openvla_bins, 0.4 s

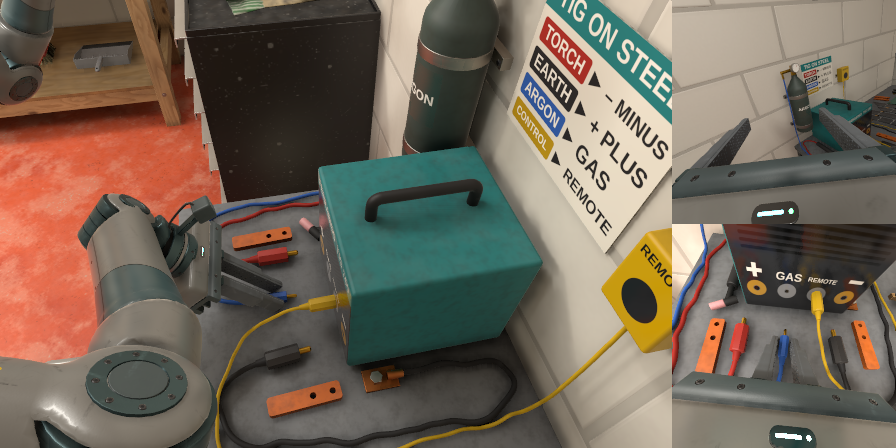R -100 111 749, 65 41 64, 14 76 -63, 24. L -195 -429 696, 95 28 -9, -29 80 -53, 128. Camera 670, 1 -64 -77

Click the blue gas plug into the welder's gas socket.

130 122 120 128 128 128 1 128 128 128 128 128 128 255
